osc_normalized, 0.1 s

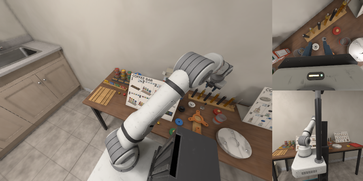R -343 -619 236, -20 -35 -91, -86 52 -1, 38. Base. Head -66 47. Camera -44 77 757, 28 -62 -73, -91 -41 0

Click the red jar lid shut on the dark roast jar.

[-0.150, 0.015, -0.011, -0.007, 0.004, -0.007, 0.31, 0.000, 0.000, 0.000, 0.000, 0.000]
